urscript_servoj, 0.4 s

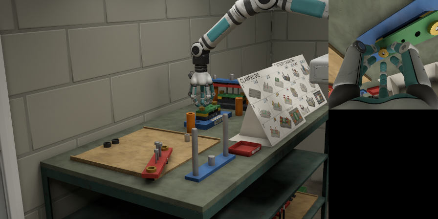R joints 5 66 62 0 53 167, 741 -55 107, -1 1 -100, -99 -15 1, 37, tips 0 -27 146, 25 -8 146, 15 21 147, -15 22 147, -25 -8 146. Torso joints 863. Base. Camera -250 1588 544, 58 -78 -23, -81 -59 -4
servoj([0.0842, 1.1551, 1.0741, 0.0072, 0.9168, 2.9070])
rq_move(196)
set_thumb([0.000, -0.027, 0.146])
set_index([0.025, -0.008, 0.146])
set_middle([0.015, 0.021, 0.147])
set_ring([-0.015, 0.022, 0.147])
set_little([-0.025, -0.008, 0.146])
set_torso([0.863])
set_base([0.000, 0.000, 0.0000])

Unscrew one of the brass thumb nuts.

servoj([0.0846, 1.1902, 1.0568, 0.0077, 0.8981, 2.9061])
rq_move(195)
set_middle([0.016, 0.021, 0.147])
